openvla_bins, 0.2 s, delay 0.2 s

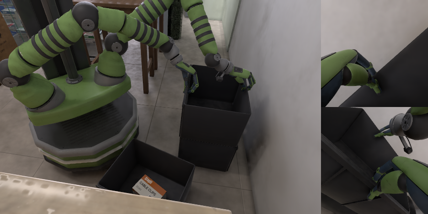R 132 -87 1057, -2 91 42, 98 11 -19, 5, tips 15 35 148, 22 55 143, 6 56 144. L 438 -94 1063, 44 58 69, -88 10 47, 2, tips 14 -32 146, 22 -49 144, 6 -50 144. Camera 1116, 0 -73 -68

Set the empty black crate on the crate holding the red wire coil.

128 129 128 128 128 128 0 128 116 131 129 137 132 128 131 129 129 129 129 128 128 128 0 125 143 130 129 119 133 128 122 132
